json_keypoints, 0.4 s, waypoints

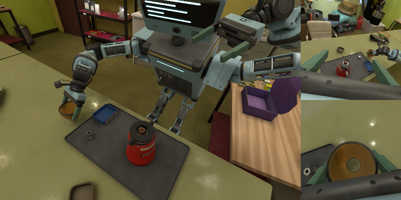R 653 -277 82, 57 -3 -82, -4 -100 0, 98. L 403 217 489, 79 -45 -42, -49 -87 2, 110. Base. Camera 821 310 633, -62 -40 -67, -60 80 7
{"right": {"points": [584.2, -274.3, 180.6, 655.5, -218.3, 82.2, 650.5, -336.4, 82.4]}, "left": {"points": [308.4, 271.4, 540.2, 371.2, 160.7, 490.9, 434.5, 274.2, 488.1]}, "base": [0.0, 0.0, 0.000]}

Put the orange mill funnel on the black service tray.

{"right": {"points": [585.9, -281.4, 160.0, 657.9, -227.4, 61.7, 651.4, -343.2, 61.8]}, "left": {"points": [308.3, 271.5, 540.2, 371.2, 160.9, 490.8, 434.4, 274.5, 488.1]}, "base": [0.0, -0.1, 0.000]}
